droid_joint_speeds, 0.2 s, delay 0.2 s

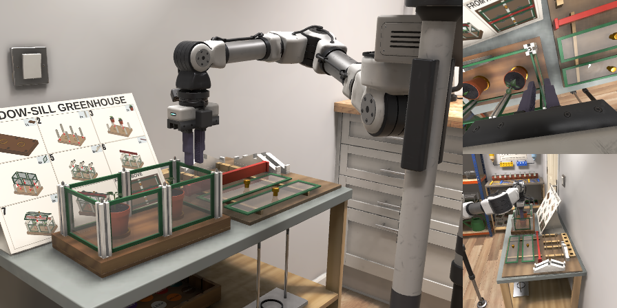R joints 36 105 -85 119 106 -87 87, 614 180 150, 0 0 -100, -5 -100 0, 18. Torso joints 604. Base. Camera -202 957 446, 65 -72 -25, -74 -67 1

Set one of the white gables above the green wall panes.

[0.17, -0.01, -0.11, -0.30, -0.05, -0.01, 0.23, 0.74, 0.001, 0.000, 0.000, 0.00]
